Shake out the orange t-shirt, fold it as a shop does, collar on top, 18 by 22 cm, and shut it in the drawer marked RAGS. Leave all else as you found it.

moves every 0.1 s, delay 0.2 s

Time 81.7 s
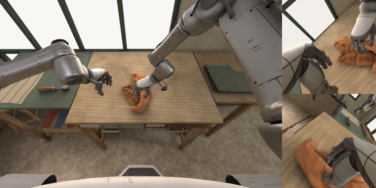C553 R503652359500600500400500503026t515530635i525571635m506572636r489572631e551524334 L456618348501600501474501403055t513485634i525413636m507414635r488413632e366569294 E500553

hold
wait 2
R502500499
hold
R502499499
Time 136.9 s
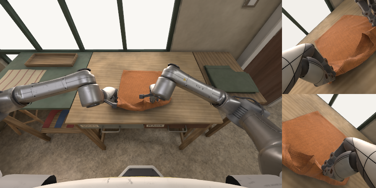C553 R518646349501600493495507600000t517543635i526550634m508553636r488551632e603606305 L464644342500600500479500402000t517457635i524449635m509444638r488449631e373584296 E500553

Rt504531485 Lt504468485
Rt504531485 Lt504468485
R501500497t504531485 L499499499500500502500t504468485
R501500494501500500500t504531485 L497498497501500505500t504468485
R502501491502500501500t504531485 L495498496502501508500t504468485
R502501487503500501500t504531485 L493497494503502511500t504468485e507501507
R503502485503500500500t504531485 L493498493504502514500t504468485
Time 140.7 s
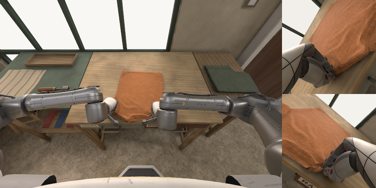C553 R520658331499600505495495600000t517544633i525558636m507559636r488561632e610599306 L457657336475597508467499406000t518456633i525444635m507442635r488439632e376589296 E500553

R501497497 L500497498t500502500m500497500r500497500
R501497496t500501500 L500497498
hold
hold
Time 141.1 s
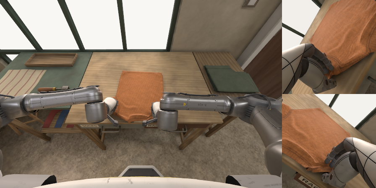C553 R521657330499600505494495600025t515530634i525571636m506571635r488571631e610599306 L457656336475597508467499406024t515469634i525430636m506429635r488429631e375588296 E500553

hold
R502492499499500500500 L498492498500499498500
R505483498498500500500 L496484498499499495500
R511474499497500499500 L491476499498498492500
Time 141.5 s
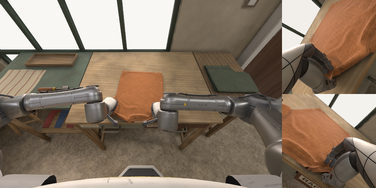C553 R521657329499600505494495600025t515530634i525571636m507571635r488571631e610598307 L457656336476597508467499406024t515469634i524430636m507429635r488429631e375588296 E500553

R516471500497499499500 L488472500497498491500
R522472502 L485472501498498492500
R528475504499498500500 L483476503499498495500
R532478505499497500500 L481479504499498497500
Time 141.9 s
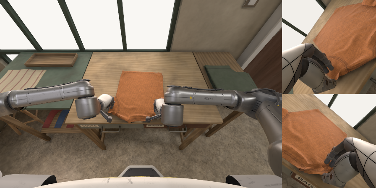C553 R525648329500600501494499600025t515530634i525571636m507571635r488571631e614592308 L454648335485599505469500405024t515469634i524430636m507429635r488429631e369581293 E500553

R534480506 L480480505499499497500
R535481507500498500500 L479481506499499497500
R535482507500497500500 L478481506499499497500
R535482507500497500500 L478481506499499497500
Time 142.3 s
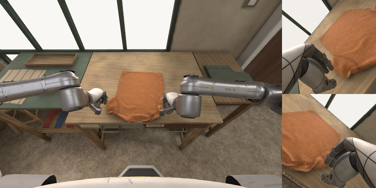C553 R539638332500600500491500600025t515530634i525571636m507571635r488571631e630575301 L445638337491600503471501404024t515469634i524430636m507429635r488429631e360567285 E500553

R535481507500498500500 L479481506499499497500
R535481507500498500500 L479481505499499498500
R535481506500498500500 L479481506499499498500
R535481506500497500500 L478482506499499497500
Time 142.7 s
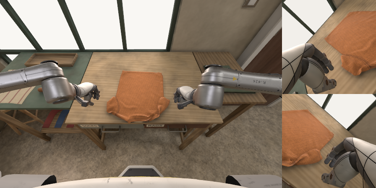C553 R553630335500600500487500599025t515530634i525571636m507571635r488571631e642560290 L437630340495600502472500404024t515469634i524430636m507429635r488429631e355556278 E500553

R533482507500497500500 L479482505500499497500
R527485506 L483485504500499498500
R520489504500499500500 L488489503500499498500
R511494501 L493494502
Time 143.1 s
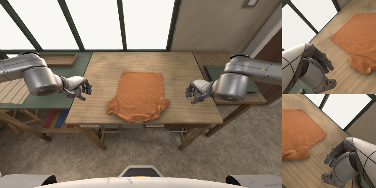C553 R565624338500600500483500599025t515530634i525571636m507571635r488571631e648550280 L429624343498600501474500404024t515469634i524430636m507429635r488429631e352549272 E500553

hold
hold
hold
R500499499
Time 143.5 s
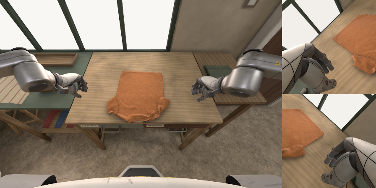C553 R571621339500600500482500598025t515530634i525571636m507571635r488571631e650545275 L426621344500600501474501403024t515469634i524430636m507429635r488429631e351546270 E500553

hold
L501500498
hold
L500500498
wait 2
B501500500
B508500500
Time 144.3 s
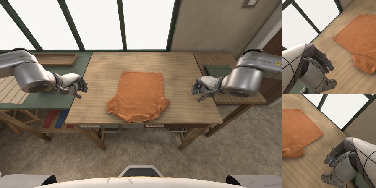C553 R571621339500600500482500598025t515530634i525571636m507571635r488571631e650545275 L426621343500600501474501403024t515469634i524430636m507429635r488429631e351546269 E500553

B521500500
L500500502499500500500 B534500500
B542500501
B542500501
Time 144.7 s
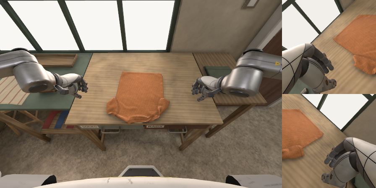C552 R571620340500600501482499598025t515530634i525571636m507571635r488571631e650545278 L426621344500600501474501403024t515469634i524430636m507429635r488429631e351546272 E500553

B536500501
L500497494 B524500500
hold
hold
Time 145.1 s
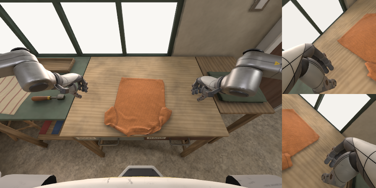C553 R571621339500600499482501598024t515531634i525571636m507571635r488571631e650545273 L426622343500600499474499403024t515469634i524430636m507429635r488429631e351546268 E500553

hold
R500500500
hold
hold
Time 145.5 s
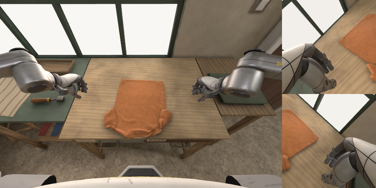C553 R571620339500600500482500598024t515530634i525571636m507571635r488571631e650545276 L426621343500600500474500403024t515469634i524430636m507429635r488429631e351545270 E500553

hold
hold
hold
hold
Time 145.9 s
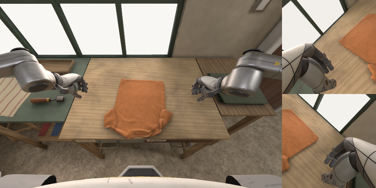C553 R571621339500600500482500598024t515531634i525571636m507571635r488571631e650545275 L426621343500600500474500403024t515469634i524430636m507429635r488429631e351546269 E500553

hold
E500508
E500521
E500529
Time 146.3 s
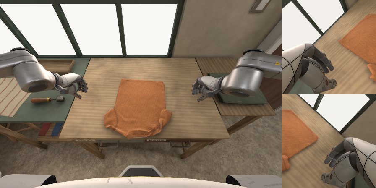C553 R571621339500600500482500598024t515531634i525571636m507571635r488571631e650545276 L426621343500600500474500403024t515469634i524430636m507429635r488429631e351546270 E500553

E500524
hold
hold
hold
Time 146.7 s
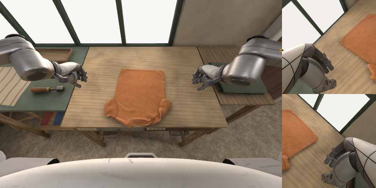C558 R571619341500600500482500598024t515531634i525571636m507571635r488571631e650544277 L426619345500600500474500403024t515469634i524430636m507429635r488429631e351544271 E500558

hold
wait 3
Re498492504
Re496481508
Re495477509
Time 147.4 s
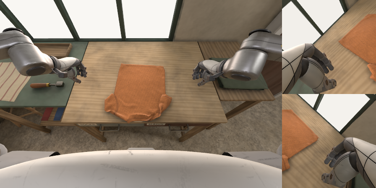C559 R571619341500600500482500598024t515531634i525571636m507571635r488571631e650543277 L426619345500600500474500403024t515469634i524430636m507429635r488429631e351544271 E500559

Re493478510
Re493478510
Re492478510
Re492479510
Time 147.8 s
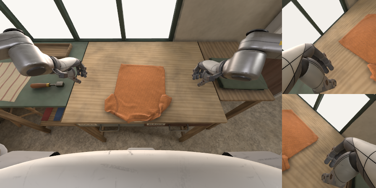C559 R571619341500600500482500598024t515531634i525571636m507571635r488571631e648535280 L426619345500600500474500403024t515469634i524430636m507429635r488429631e351544271 E500559

Re491480510
Re490479511
Re488479512
Re487478513
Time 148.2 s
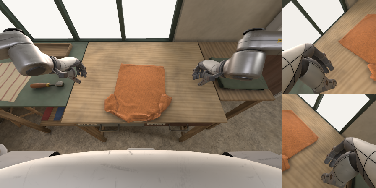C559 R571619341500600500482500598024t515531634i525571636m507571635r488571631e645526283 L426619345500600500474500403024t515469634i524430636m507429635r488429631e351544271 E500559

Re486478513
R499499500500499500500t500499500i500501500m500501500r500502500e486479513 L502499499t500502500i500498500m500499500r500499500
R498500504500496500500e487486512 L511501498t499505500i500495500m500495500r500495500
R497502511500493500500t500499500 L522502498499500500500t499506500i500494500m500494500r500494500
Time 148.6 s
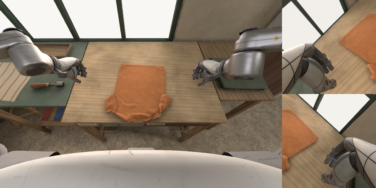C559 R571619341500600500482500598025t515530634i525571636m507571635r488571631e639515288 L426619345500600500474500403024t515469634i524430636m507429635r488429631e351544271 E500559

R496505518500489500500 L534504498498500501500m500496500
R494506523501485500500 L543504498498500501500
R493506525501484501500 L548505498498500501500
R493505525501484501500 L548505497498500501500
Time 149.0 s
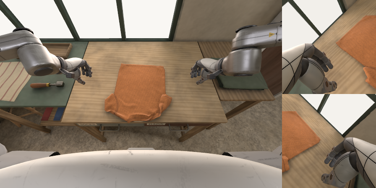C559 R569620347500600500470500596026t515529634i525572636m507572635r488573632e635513294 L436621345500600498474498403036t514475634i524423636m507423635r488423631e356552282 E500559

R493505525501484501500 L548505497497500501500
R492505526501484501500 L547505496
R492505526501484501500 L547506497498500501500
R493504526502484501500 L547505497498501501500
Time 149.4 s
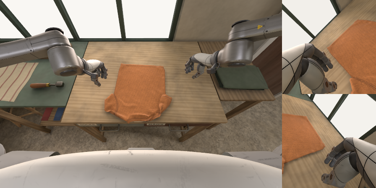C559 R566623356499600501452499587027t515529634i525572636m507572635r488573632e628510300 L453623344499600495475495403036t514475634i524423636m507423635r488423631e364561295 E500559

R493504526502484501500e452489532 L547505497498501500500
R493505525501484501500e462501527 L547505497498500500500
R492505524501484500500e469508524 L548505497498500501500
R493506524501484500500e473513522 L548506496498500501500
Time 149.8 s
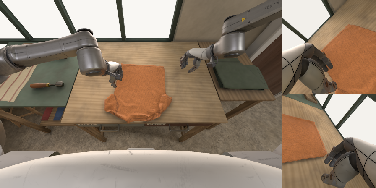C559 R563625368497600502430496572027t515529634i525572636m507572635r488573632e605502316 L475626342498600491474491404036t514475634i524423636m507423635r488423631e385572314 E500559

R492507524501484500500 L547506497498500500500
R490508523501484501500 L546507497497500500500
R487510521501484501500 L546509498497500501500
R485513519501485502500 L545511497497500501500
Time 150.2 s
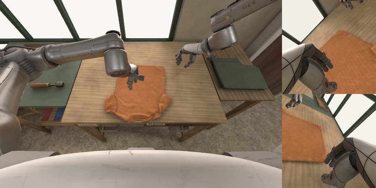C559 R560628378496600502417496556027t515529634i525572636m507572635r488573632e597506322 L492628342497599488475488404036t514475634i524423636m507423635r488423631e400576322 E500559

R482516517501486502500 L545514497497500501500
R480518516502486502500 L544515497496500500500e545515505
R480519516502486502500 L544516498496500500500e544515502
R480519516501485503500 L543516498497500500500e543513500
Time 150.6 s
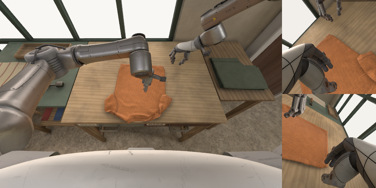C559 R554634386493600501407493536027t515529634i525572636m507572635r488573632e589516329 L511633341495598483475482405036t514475634i524423636m507423635r488423631e420580328 E500559

R481520515501485503500 L540518498497500500500e541511499
R483523512501487502500 L535521498497500500500e536512496
R487527509501492501500 L526528498498500500500e527515493
R491530505501496501500 L517532498e517517491
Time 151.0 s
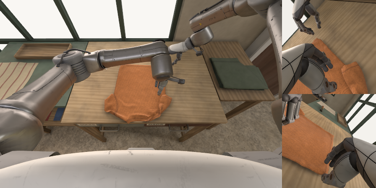C559 R546642393489599501402489515027t515529634i525572636m507572635r488573632e582531335 L529640340493597477475476406036t514475634i524423636m507423635r488423631e438585329 E500559

R495528501 L507530498e507516492
R498520500 L501523499e501513493
R499510499 L498513499
hold
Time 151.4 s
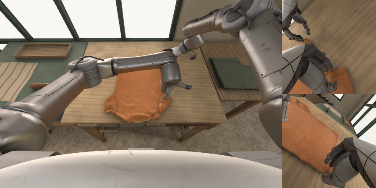C559 R542654396488599500401488507027t515529634i525572636m507572635r488573632e576547337 L538653340493596475475474407036t514475634i524423636m507423635r488423631e447591326 E500559

hold
hold
hold
hold
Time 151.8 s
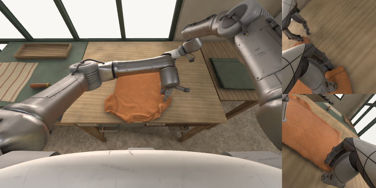C559 R542657396488599500401488507027t515529634i525572636m507572635r488573632e576550337 L538656340493597475475474407036t514475634i524423636m507423635r488423631e447593325 E500559

R498498499 L499498500
L498498500
hold
R499498498
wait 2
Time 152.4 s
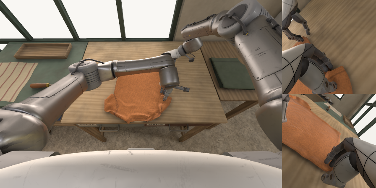C559 R542657396488599500401488507027t515529634i525572636m507572635r488573632e576550337 L537656340493597475475474407036t514475634i524423636m507423635r488423631e446593325 E500559

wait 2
R498500498t500503500i500496500m500497500r500497500 L500500498t501496500i500503500m500503500r500503500
R498501498t501505500i500494500m500495500r500495500 L500501498t501494500i500506500m500505500r500505500
R497501498t501505500i500494500m500495500r500495500 L500501498i500506500m500505500r500505500
R497500499t501504500i500494500m500495500r500494500 Lt501496500i500506500m500505500r500505500
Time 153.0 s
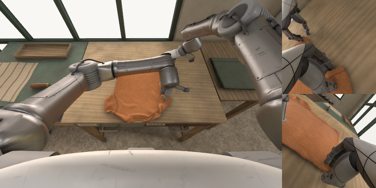C559 R541657396488599500401488507023t515531634i525570636m507570635r488571632e576550337 L537656340493597475475474407032t515473634i524425636m507425635r488424631e447593325 E500559

R497499499t501504500i500494500m500495500r500494500 Lt501496500i500506500m500505500r500505500
R497499499t501504500i500493500m500495500r500494500 Li500506500m500505500r500505500
R497499498t501504500i500493499m500494499r500494500 Lt501496500i500506500m500505500r500505500
R497499498t501504500i500493499m500494499r500494500 Lt501496500i500507500m500505500r500505500
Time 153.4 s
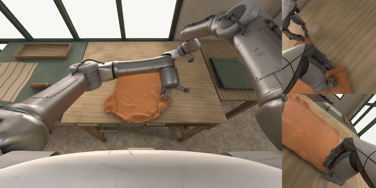C559 R541658396488599500401488507008t516537634i525561636m507563636r488563632e575551337 L538657340493597475475474407018t516467634i524434636m507433635r488432631e447593325 E500559

R497498499t501504500i500494499m500495500r500494500 Lt501496500i500507500m500505500r500505500
R496498499t501504500i500495499m500496500r500494500 Lt501496500i500507499m500506500r500506500
Rt501505500m500495500r500494500 Lt501496500i500507499m500506500r500506500
Rt501506500m500495500 Lt501495500i500506499m500506500r500506500
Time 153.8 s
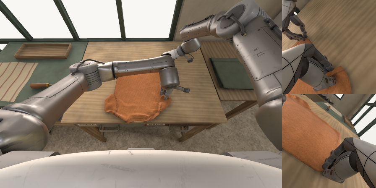C559 R540658396488599500401488507000t517540635i526554635m507557636r488555632e574551337 L538657340493597475475474407006t516463634i525442636m507439636r488439632e447593325 E500559

Rt501507500m500495500 Lt501495500i500505499m500506500r500506500
R499499499t501509499 Lt501493500m500507499r500506500
Rt501510497i498497499m500497498 Lt501491497i499505498m500504498
Rt503521491i496490496m499493496 Lt503478492i497512495m499507496
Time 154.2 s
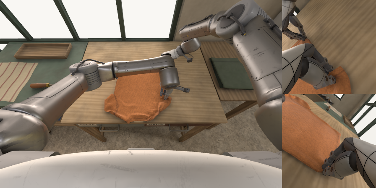C559 R539658396488599501401488507000t517543636i526553635m507553636r488551632e574551337 L538657340493597475475474407002t516463636i526446636m507444637r488446632e447593325 E500559

R499499498t504530486i495483493m499491495 Lt504468486i495517492m499511494
Rt504531485i495481492m499491495 Lt504465485i494518491m499512494
Rt504530485 Lt504466485
Rt504530485 Lt504466485i495519491
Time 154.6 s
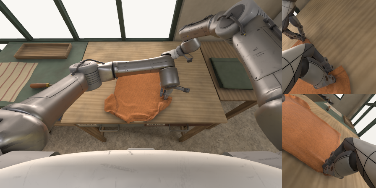C559 R539658396488599500401488507000t518547635i524555636m507551635r488551632e574551337 L538657340493597475475474407000t517461635i525446636m507445636r488449632e447593325 E500559

Rt504530485 Lt504467485
Rt504530485 Lt504467485
Rt504530486 L499499499t504467485
R498496499500500499500t504530486 L498495498501499500500t504467485
R497493499500500498500t504530485 L497489497503498499500t504467485
R496489498500500498500t504530485m498492496 L496483496505497499500t504467485
R495487498501500497500t504530485 L495479495506496499500t504467485
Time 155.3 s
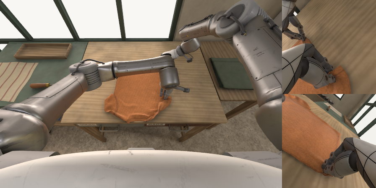C559 R539657396488599500401488507000t518548634i527553635m507550634r488551632e574550337 L537656339493597476476475406000t517460635i525446636m508445637r488449632e447593325 E500559

R494486498501500497500t504530485 L495477495506495498500t504467485e497486507
R493486499500500497500t503529486m501496498 L494478495506494498500t504467485e498480510
R491486499499500496500t503529486 L491479495506492499500t504467485e499481509
R489487499499500496500t500497500i498501500m501510503r500504500 L490479494505490500500t504467485e501481508
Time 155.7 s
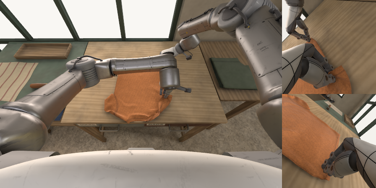C559 R538653396492600501401492507000t518549634i527554636m505545632r488551632e573544337 L536648338497598483480483403000t517460635i525446636m508445637r488449632e445589327 E500559

R488487499500499496500 L489479494505489500500t504467485e503477509
R489489497500499496500 L488481494504489500500t504467485e505475509
R490491498500500497500t501508498i497492497m500504502 L490484495503491501500t504467485e503479508
R493493499500501498500t501509497 L492488495502494501500t504467485e503484505
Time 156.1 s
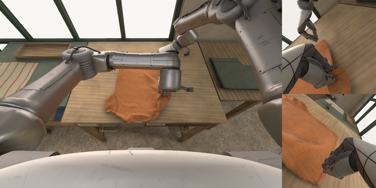C559 R534648396497600500400497506000t518548634i526557636m506549632r488554632e567536338 L532639337500600492495492400000t517460635i525446636m508445637r488449632e445578332 E500559

R496496499500500499500t500501499i499496498m501504502 L496493497502497500500t504467485e502490503
Rt500498500i500497499m500505503 Lt504467485e500497501
R499499498 Lt504467485
Rt500501499i499496498m500505502 L500499499499500501500t504467485
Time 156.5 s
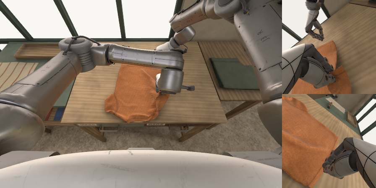C559 R531646396500600500400500507000t518549634i525558636m506550633r488555632e565534338 L530635336501600495503495400000t517460635i525446636m508445637r488449632e446573333 E500559

Rt500500499i499496499 Lt504467485
Rt500501499i499496499 Lt504467485
Lt504467485
Lt504467485
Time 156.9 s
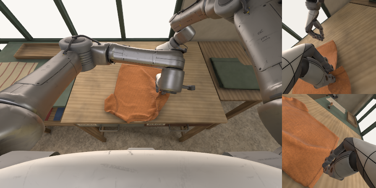C559 R531645396500600500400500507000t518548633i526558636m506550633r488555632e565534338 L530635335500600494503494400000t517460635i525446636m508445637r488449632e447573333 E500559

R501500497t500498500i499499499m500507503r500503500 Lt504467485
R503501494t498487501i501508500m500517504r500508500 Lt504467485
R506503491t496478501i501518501m500522504r500520500 Lt504467485
R508504489t496477501i500517501m500520501r500521500 Lt504467485
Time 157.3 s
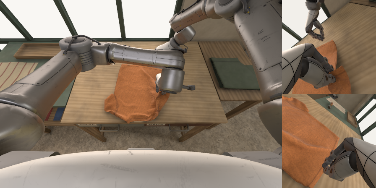C559 R532646395500600500400500507000t518546633i526558636m506554634r488557632e565534338 L530635335500600494503494400000t517460635i525446636m508445637r488449632e447573333 E500559

R510505487t498486500i499514499m500513499 Lt504467485
R510506486 Lt504467485
R509507487i499503499 Lt504467485
R507509488 Lt504467485
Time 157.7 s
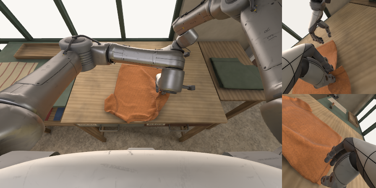C559 R536648391500600500400500507040t514523634i526579636m506579636r488579632e570533337 L530635336500600494503494400000t517460635i525446636m508445637r488449632e447573333 E500559

R505511490t500500501m501500500 Lt504467485
R504513493 Lt504467485
R502513495t500501500 Lt504467485
R501510496 Lt504467485
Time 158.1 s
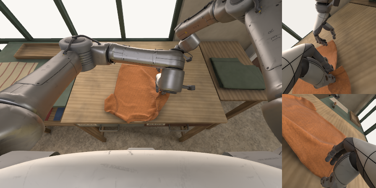C559 R538652387500600500400500507041t514522634i525579636m506579636r488579632e572534337 L530635336500600494503494400000t517460635i525446636m508445637r488449632e447573333 E500559

R500506497 Lt504467485
Lt504467485
Lt504467485
Lt504467485
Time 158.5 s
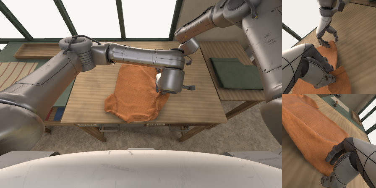C559 R539657386500600500400500507040t514523634i525579636m507579636r488579632e573537337 L530635336500600494503494400000t517460635i525446636m508445637r488449632e446573333 E500559

Lt504467485
R499499499 Lt504467485
R499500499 Lt504467485
Lt504467485
R499500498 Lt504467485
R499500498 Lt504467485
Lt504467485
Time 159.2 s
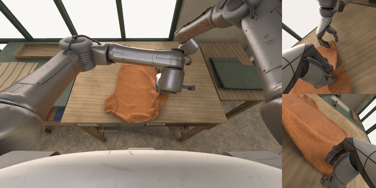C559 R539657386500600500400500507040t514523634i525579636m507579636r488579632e573538337 L530635336500600494503494400000t517460635i525446636m508445637r488449632e447573333 E500559

R500500499 Lt504467485
Lt504467485
R499500499 Lt504467485
R499500499 Lt504467485
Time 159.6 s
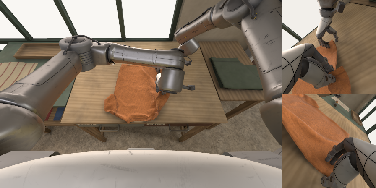C559 R539657386500600500400500507040t514523634i525579636m507579636r488579632e573538337 L530635336500600494503494400000t517460635i525446636m508445637r488449632e447573333 E500559

Lt504467485
Lt504467485
Lt504467485
Lt504467485
Ri500499500m500499500r500499500 Lt504467485
Rt501503500i500495500m500496500r500495500 Lt504467485
Rt501504500i500494500m500495500r500494500 Lt504467485
Rt501504500i500494500m500495500r500494500 Lt504467485
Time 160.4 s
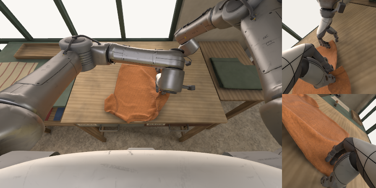C559 R539658386500600500400500507039t514523634i525578636m507579635r488578632e573538337 L530635336500600494503494400000t517460635i525446636m508445637r488449632e447573333 E500559

Rt501504500i500494500m500495500r500494500 Lt504467485
Rt501504500i500494500m500495500r500494500 Lt504467485
Ri500494500m500495500r500494500 Lt504467485
R499500499t501504500i500494500m500494500r500494500 Lt504467485
